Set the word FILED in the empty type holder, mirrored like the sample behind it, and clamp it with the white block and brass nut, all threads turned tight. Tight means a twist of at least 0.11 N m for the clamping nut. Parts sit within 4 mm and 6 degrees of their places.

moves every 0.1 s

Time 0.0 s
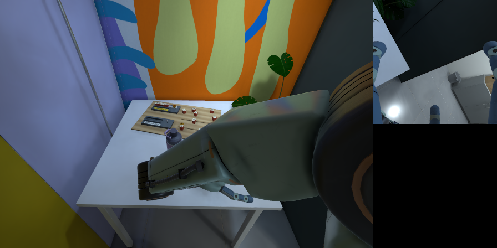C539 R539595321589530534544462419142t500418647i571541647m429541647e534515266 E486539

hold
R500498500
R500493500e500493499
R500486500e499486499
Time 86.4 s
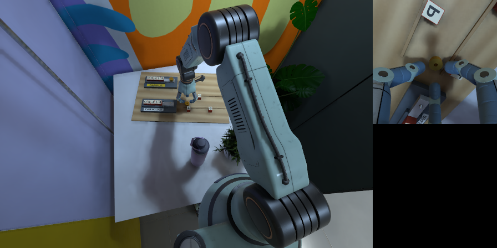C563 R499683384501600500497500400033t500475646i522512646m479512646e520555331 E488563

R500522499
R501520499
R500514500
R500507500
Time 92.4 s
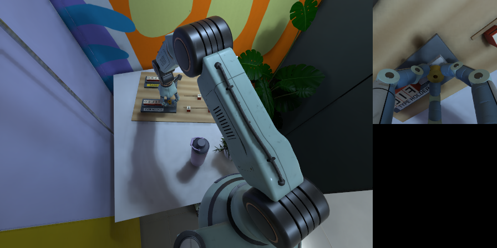C563 R475682380500600501532501405018t500483645i515509645m485509646e507559328 E488563

hold
hold
R500502500
R500498500
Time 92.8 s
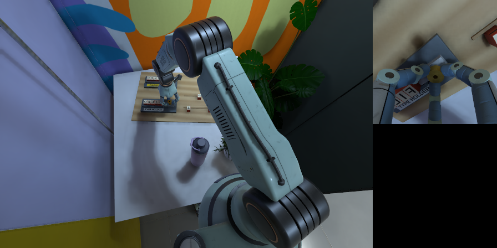C563 R475682380500600501532501405018t500483645i515509646m485509646e507559328 E488563

R500496500501500501500
R500494500
hold
hold
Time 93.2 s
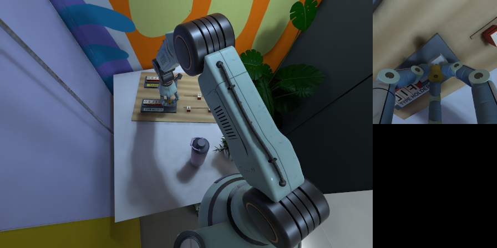C563 R475680380499600502532502405018t500483645i515509646m485509646e508557327 E488563

hold
R500502500499499499500
R500504500
R499504501499500499500
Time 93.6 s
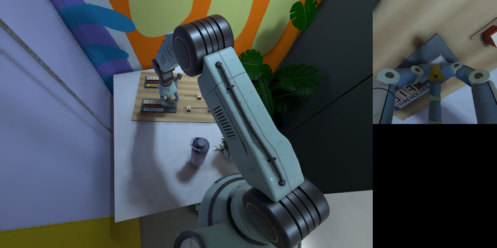C563 R475681380500600501533501406018t500483645i515509646m485509646e508558327 E488563

R499503501
R501503499
R502502497
R501503498
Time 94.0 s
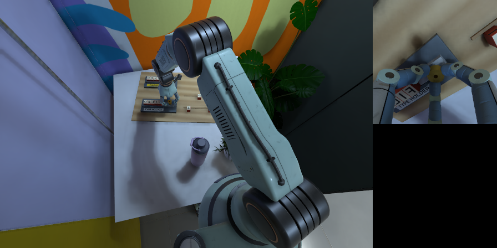C563 R475681380500600500533500405018t500483645i515509646m485509646e507559327 E488563

R500503500
R499504500
R499503500
hold
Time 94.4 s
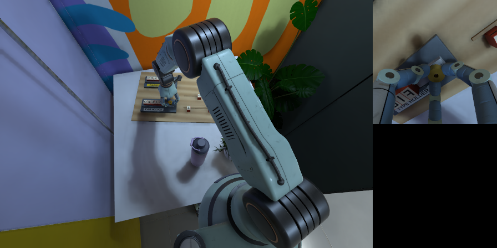C563 R475683380500600500533500405018t500484645i516510646m486508645e507560328 E488563

hold
R500501500500524500500
R500501500501549500500
R500501499501559500500
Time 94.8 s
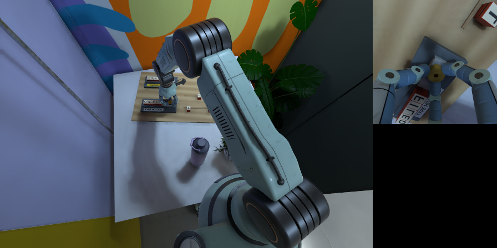C563 R475683380500600500486500401018t500484645i517509646m487508645e507560328 E488563

R500501499500560500500t500507497i485493493m512495494
R500501499500560500500
R500501499500560499500
R499501499500559499500
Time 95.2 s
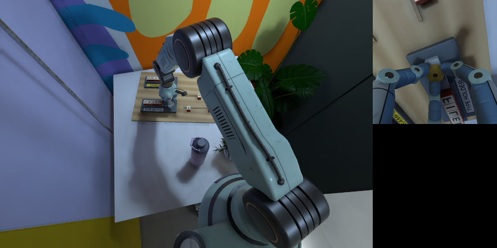C563 R476683380500600500414500449018t500483646i516508646m486507645e507560328 E488563

R499501499501560499500
R499501499501560500500t500509496m512497495
R499501499501560500500
R499501499500560500500
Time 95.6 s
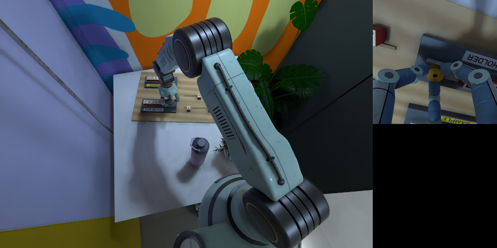C563 R476683380501600500406500535018t500482646i516508646m486507646e507559328 E488563

R498501499500560500500
R498501500501560500500
R498501500501560500500
R498501500501560500500
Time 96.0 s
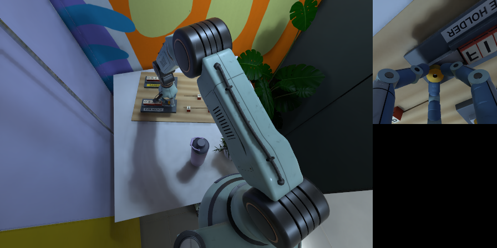C563 R476683380501600500469500595018t500483646i515509646m485507646e507559328 E488563

R498501500501559500500
R498501500501560500500
R498501501501561500500i487492493m514497494
R498501501501560500500
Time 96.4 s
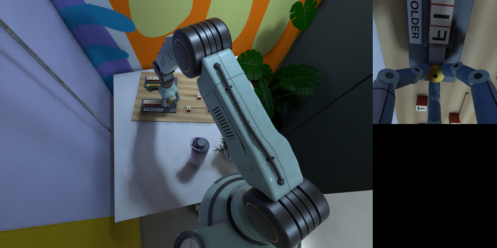C563 R476683379501600500555500583018t500483646i515509646m485508646e507559328 E488563

R498500501501560500500
R498500501501560500500
R498501501501559500500
R499501501501559500500
